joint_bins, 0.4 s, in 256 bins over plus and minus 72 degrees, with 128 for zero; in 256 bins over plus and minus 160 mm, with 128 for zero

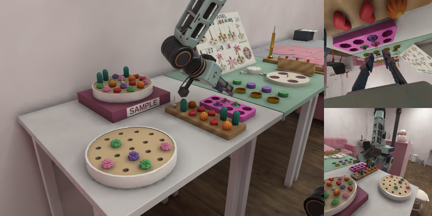R joints -29 57 4 93 -49 76 -25, 477 50 71, 0 -82 -57, 100 0 0, 32. Torso joints 333. Camera 3 754 377, 68 -60 -41, -67 -74 -2

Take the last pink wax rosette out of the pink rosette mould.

128 131 128 126 128 127 129 38 128
